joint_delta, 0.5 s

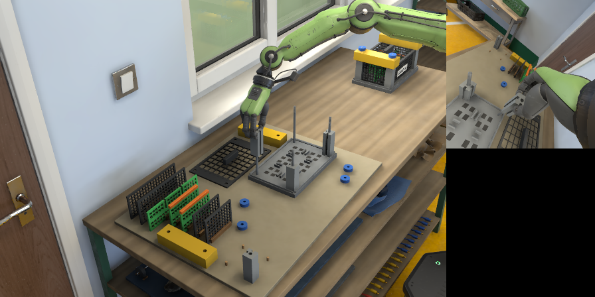R joints -53 118 50 41 116, 518 -630 187, 0 -1 -100, 100 4 0, 22, tips 14 28 124, 23 66 125, 7 65 125, -10 43 55. Torso joints 706. Base. Camera 1608 193 1037, -63 -55 -55, -63 77 -6

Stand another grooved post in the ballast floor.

R502502493511502486t502519494i499489497m499491497r500500500 T442 B500500500
